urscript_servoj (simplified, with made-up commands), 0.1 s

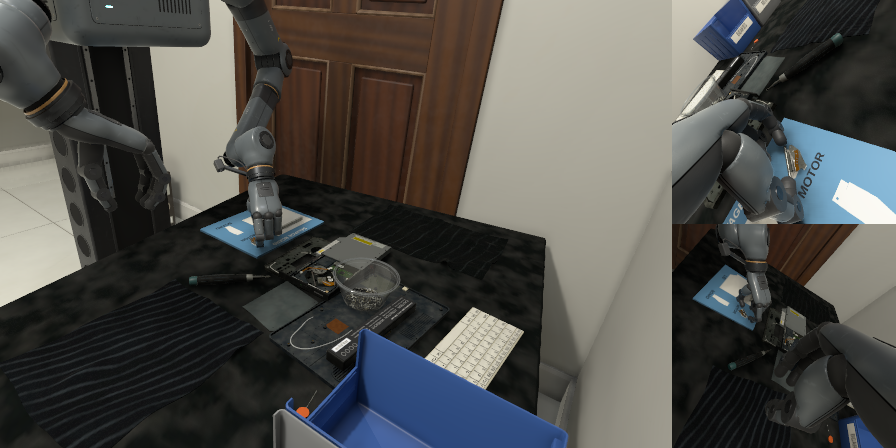R joints -19 62 -7 141 76 -65 -41, 342 -204 721, 1 0 -100, 21 98 1, 27, tips 17 25 124, 26 69 125, 6 69 125, -15 69 121. L joints -12 49 -63 110 -26 -33 58, 287 110 509, 1 1 -100, -85 53 -1, 22, tips 17 -20 108, 26 -73 109, 6 -44 75, -13 -41 66. Torso joints 526. Base. Camera 883 -468 960, -50 74 -44, 81 59 7
right: servoj([-0.3344, 1.0765, -0.1306, 2.4621, 1.3289, -1.1274, -0.7185])
right: rq_move(183)
right: set_thumb([0.017, 0.025, 0.124])
right: set_index([0.026, 0.069, 0.125])
right: set_middle([0.006, 0.069, 0.125])
right: set_ring([-0.015, 0.069, 0.121])
left: servoj([-0.2137, 0.8583, -1.0997, 1.9221, -0.4546, -0.5826, 1.0057])
left: rq_move(196)
left: set_thumb([0.017, -0.020, 0.108])
left: set_index([0.026, -0.073, 0.109])
left: set_middle([0.006, -0.044, 0.075])
left: set_ring([-0.013, -0.041, 0.066])
set_torso([0.526])
set_base([0.000, 0.000, 0.0000])

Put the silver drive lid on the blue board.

right: rq_move(182)
right: set_index([0.025, 0.069, 0.125])
right: set_ring([-0.014, 0.069, 0.121])
left: servoj([-0.2191, 0.8638, -1.0957, 1.9452, -0.4505, -0.6031, 1.0071])
left: set_index([0.026, -0.073, 0.110])
left: set_ring([-0.013, -0.041, 0.065])
set_base([0.000, 0.000, -0.0001])
